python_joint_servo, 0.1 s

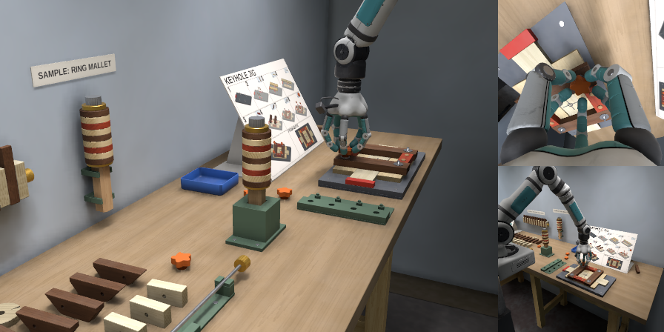R joints 21 39 109 1 32 61, 528 -177 919, 0 1 -100, 13 -99 -1, 39, tips 0 -27 145, 24 -10 145, 18 20 145, -15 25 141, -25 -5 145. Torso joints 777. Base. Camera 181 1109 1309, 42 -85 -32, -90 -44 -1
arm.servo_j([0.367, 0.682, 1.903, 0.012, 0.558, 1.066])
arm.gripper.move(0.039)
arm.move_thumb(0.000, -0.027, 0.145)
arm.move_index(0.024, -0.010, 0.145)
arm.move_middle(0.018, 0.020, 0.145)
arm.move_ring(-0.015, 0.025, 0.141)
arm.move_little(-0.025, -0.005, 0.145)
torso.move(0.777)
base.move(0.000, 0.000, 0.000)

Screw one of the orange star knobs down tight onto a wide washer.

arm.servo_j([0.345, 0.641, 1.905, 0.004, 0.600, 1.038])
arm.gripper.move(0.065)
arm.move_thumb(0.000, -0.039, 0.146)
arm.move_index(0.037, -0.012, 0.146)
arm.move_middle(0.023, 0.030, 0.146)
arm.move_ring(-0.026, 0.037, 0.146)
arm.move_little(-0.038, -0.012, 0.146)
base.move(0.000, 0.000, 0.001)
